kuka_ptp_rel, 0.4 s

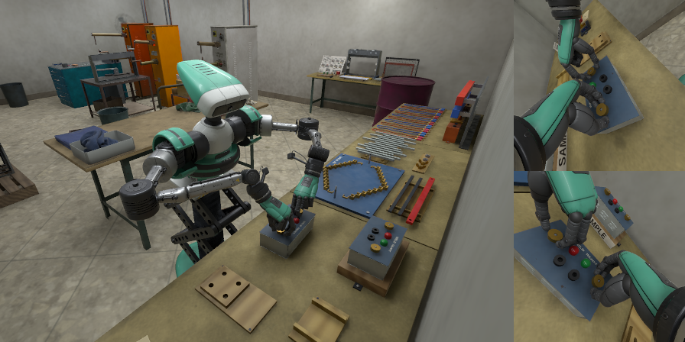R joints 102 59 -87 121 64 -67 49, 518 -133 81, -1 -1 -100, 95 31 -1, 26, tips 15 27 124, 24 68 125, 6 69 124, -10 41 57, -22 40 51. L joints 99 37 -84 96 103 -61 -27, 516 2 84, 1 0 -100, -13 99 0, 27, tips 17 -27 124, 25 -69 125, 6 -68 125, -10 -40 57, -22 -40 51. Torso joints 174. Base. Camera 936 -762 721, -56 68 -48, 78 63 -1

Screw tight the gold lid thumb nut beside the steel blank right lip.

R: PTP_REL {A1 -3.30, A2 -0.18, A3 4.27, A4 -12.73, A5 32.63, A6 5.12, A7 -59.69}
R: GRIP(29.0)
R: SET_thumb({thumb_x 0.1, thumb_y -1.5, thumb_z 0.0})
R: SET_ring({ring_x 0.3, ring_y -1.4, ring_z 1.6})
R: SET_little({little_x 0.7, little_y -0.9, little_z 3.1})
L: PTP_REL {A1 2.04, A2 1.47, A3 -2.23, A4 14.40, A5 -33.63, A6 -4.32, A7 62.48}
L: GRIP(30.7)
L: SET_thumb({thumb_x -1.2, thumb_y 0.7, thumb_z 0.0})
L: SET_ring({ring_x 0.3, ring_y 0.5, ring_z 3.0})
L: SET_little({little_x -0.7, little_y 0.2, little_z 3.0})
